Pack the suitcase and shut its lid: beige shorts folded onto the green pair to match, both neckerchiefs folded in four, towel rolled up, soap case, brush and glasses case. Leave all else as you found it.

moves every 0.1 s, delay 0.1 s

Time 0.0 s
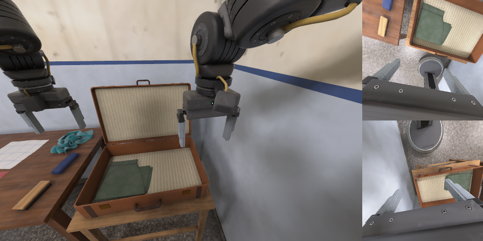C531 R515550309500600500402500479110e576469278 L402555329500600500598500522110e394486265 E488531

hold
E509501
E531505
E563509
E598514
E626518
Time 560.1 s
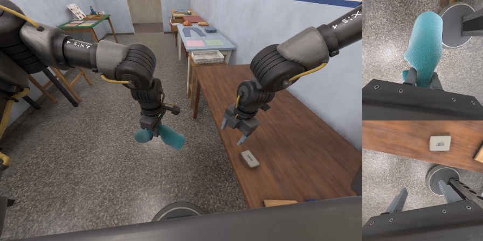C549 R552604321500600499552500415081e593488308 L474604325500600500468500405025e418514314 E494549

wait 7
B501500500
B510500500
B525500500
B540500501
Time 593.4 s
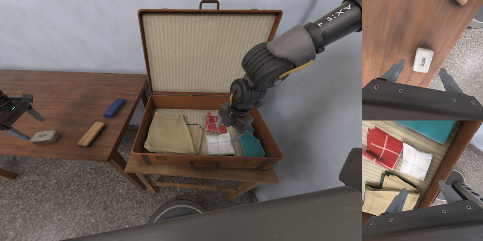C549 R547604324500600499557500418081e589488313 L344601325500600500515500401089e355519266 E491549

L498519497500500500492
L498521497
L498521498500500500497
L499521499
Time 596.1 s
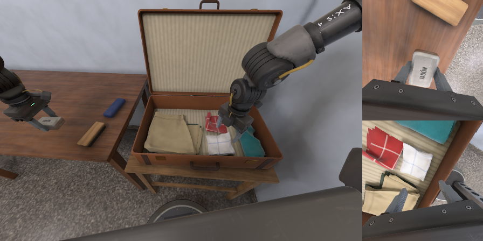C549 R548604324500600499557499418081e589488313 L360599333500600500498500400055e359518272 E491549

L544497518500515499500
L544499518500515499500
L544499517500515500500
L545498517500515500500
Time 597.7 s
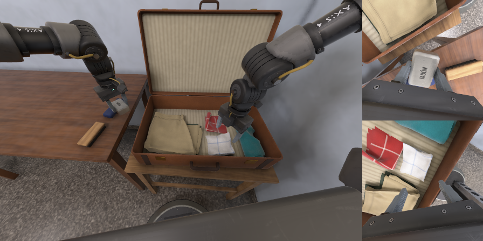C549 R547604324500600499557500418081e589488313 L426598357500600500430500429055e398512303 E491549

hold
hold
B500500496
B500500484
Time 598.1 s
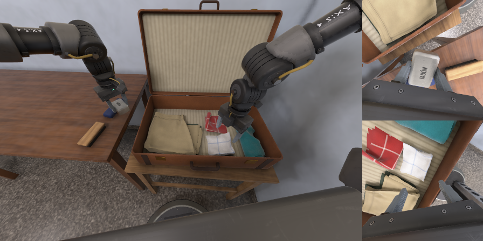C549 R547604324500600499557500418081e589488313 L425598357500600500430500429055e398512303 E491549

B500500467
R502500499 L502499501 B500500451
L504499501 B500500438
B500500431
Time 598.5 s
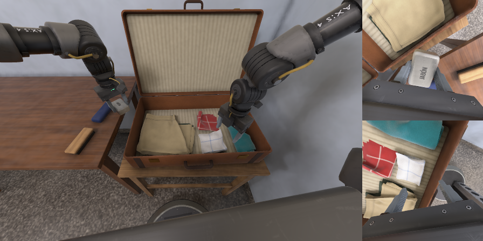C549 R548604324500600499557499418081e587488315 L426598357501600500430501428055e396512301 E491549

R501500500 B500500428
B500500433
B500500442
B500500452
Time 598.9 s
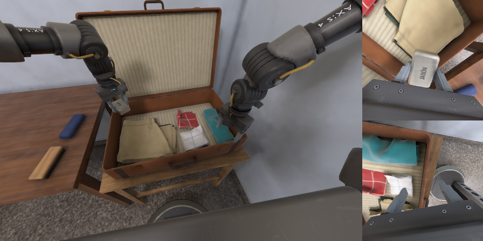C549 R548604324500600499557500418081e587488315 L426598357500600500430500428055e396512301 E491549

B500500469
R498499500 L498499499 B500500487
L497500499
L497500499
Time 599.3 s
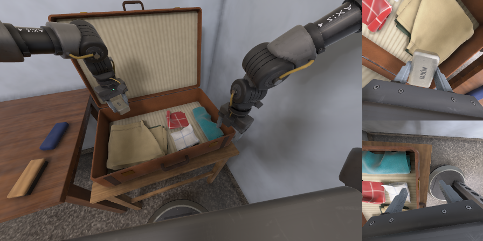C549 R547604324500600499557500418081e589488313 L425598357500600500430500428055e398512303 E491549

hold
hold
hold
hold
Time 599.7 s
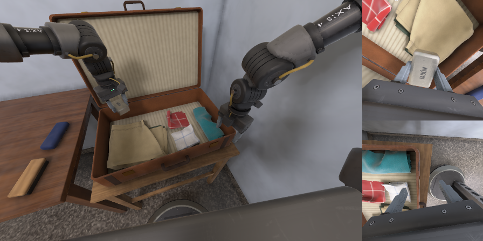C549 R547604324500600499557500418081e589488313 L425598357500600500430500428055e397512303 E491549

hold
L505500503500496500500
L511500507500492500500
L519501512500487500500
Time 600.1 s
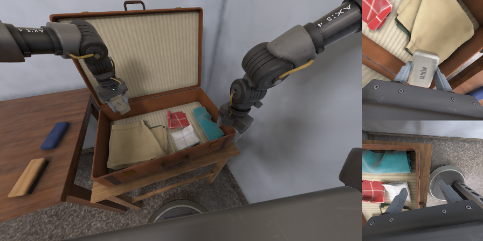C549 R548604324500600499557500418081e589488313 L427598357500600500433501426055e398512303 E491549

L523502515500484500500
L524504515500483500500
L523506515500482500500
L522507515500481500500
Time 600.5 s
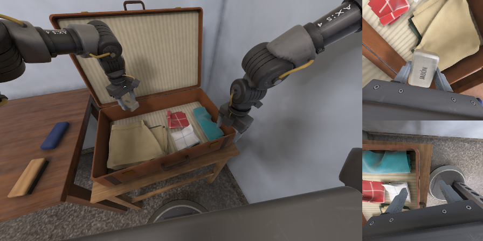C549 R548604324500600499557500418081e589488313 L435599363500600500450500413055e407515308 E491549

L522508515500481500500
L521509514500482500500e528510509
L519510514500482500500e528508507
L518510513500482500500
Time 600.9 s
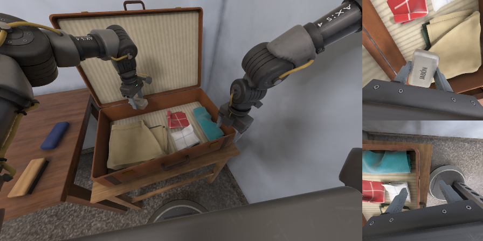C549 R548604324500600499557500418081e589488313 L444603369500600500475500403055e418520313 E491549

L518511513501482500500
L517514514501482501500
L517517514500482501500
L516521513500482500500
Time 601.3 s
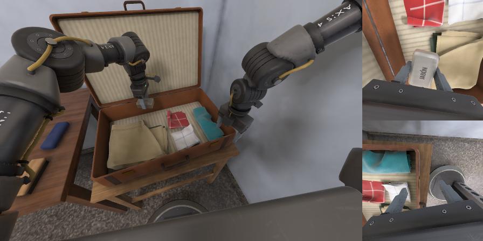C549 R548604324500600499557500418081e589488313 L451608375500600500501500400055e430526316 E491549

L516524512500482500500e532527504
L512527510501482500500e526526501
L509528508501483500500e523529500
L506530505500488500500e518529501
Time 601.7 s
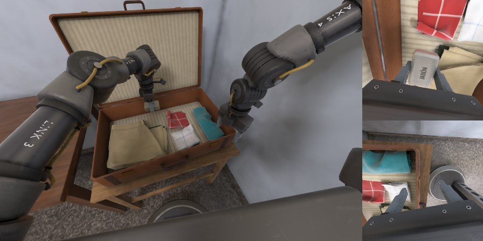C549 R548604324500600499557500418081e589488313 L457618379500600500526500403055e443537318 E491549

L504531503500495500500
L502534502
L501534502
L501530501
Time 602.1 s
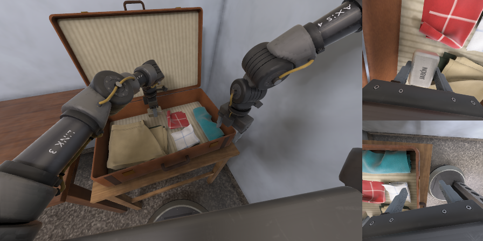C549 R548604324500600499557500418081e589488313 L458632381500600500533500406055e449549318 E491549

L501523501
L500516500
L500510500e499505500
L500507500e497501500
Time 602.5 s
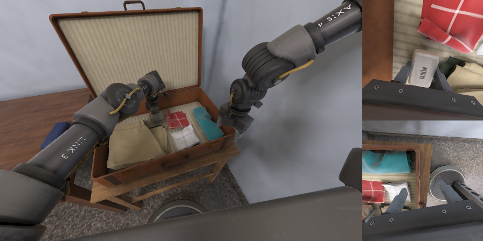C549 R548604324500600499557500418081e589488313 L458641381500600500533500406055e451557317 E491549

L500507500e498502500
L500509500e499505499
L500511500
hold
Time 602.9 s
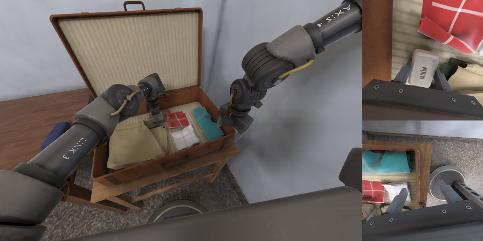C549 R547604324500600499557500417081e589488313 L458642381499600500533500406055e451558317 E491549

L500510500
hold
hold
R499501501 L500511500
R499504501e500504499 L500513500e498509500
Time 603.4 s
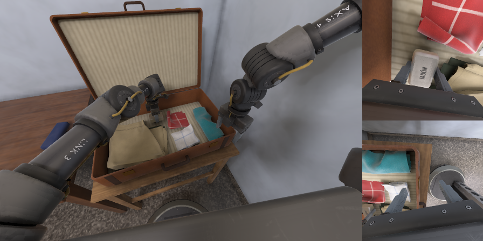C549 R547604324500600499557500418081e589488313 L458643381499600500533500406055e451559317 E491549

R499506501e500506499 L500515500e498511500
L500515500e497509500
Le497506500
R499500501
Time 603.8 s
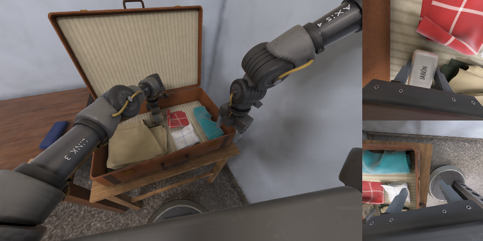C549 R547604324500600500557500418081e588488313 L458642381499600499533500406055e451558317 E491549

hold
hold
hold
hold
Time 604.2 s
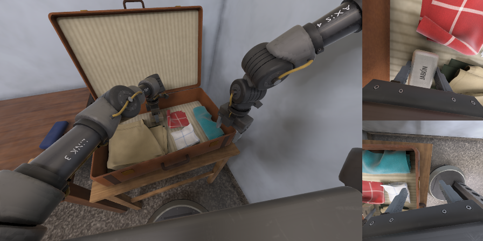C549 R547604324500600500557500418081e589488313 L458643381499600499533500406055e451559317 E491549

hold
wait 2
L499509501501500498500
L499508501502500497500
L500508501502500496500
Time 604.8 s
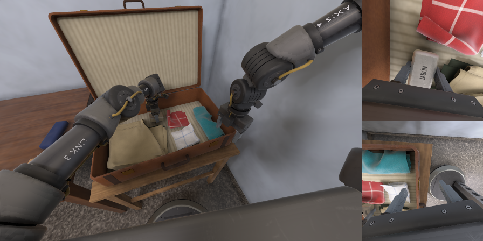C549 R547604324500600500557500418081e589488313 L458643381501600499533499406055e451559317 E491549

L501508502503500496500
L501508502503500495500
L502507503503500495500
L503507504503500494500
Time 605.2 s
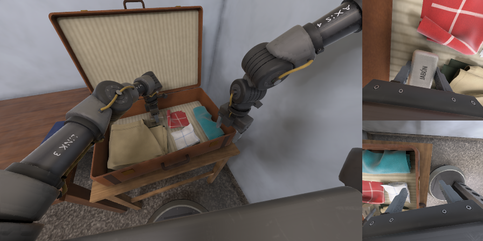C549 R547604324500600500557500418081e589488313 L459642381505600502534500406055e446556319 E491549

L504508505503500494500
L505507506503500494500
L505508506504500495500
L506509507503500496500
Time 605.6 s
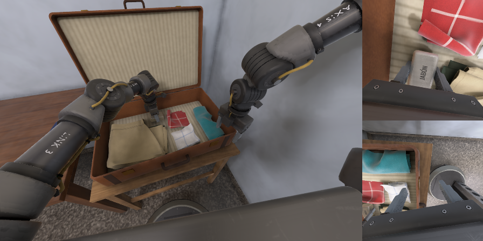C549 R547604324500600500557500417081e589488313 L460642382511599504534500406055e442555319 E491549

L506510508503500497500
L505511506
L503512503
L500512501501500499500
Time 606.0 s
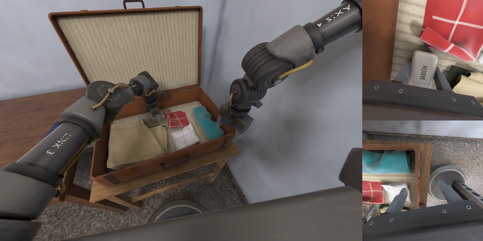C549 R547604324500600500557500417081e589488313 L461643384515599507534501406055e441557319 E491549

hold
hold
hold
hold
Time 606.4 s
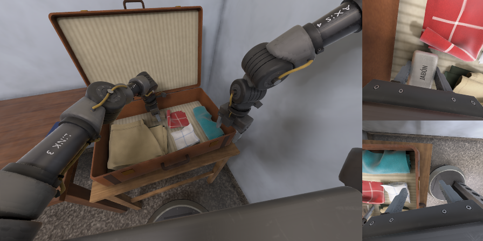C549 R547604324500600500557500418081e589488313 L461644385516599506534501406055e441557319 E491549

L500511500500500501515
hold
hold
hold
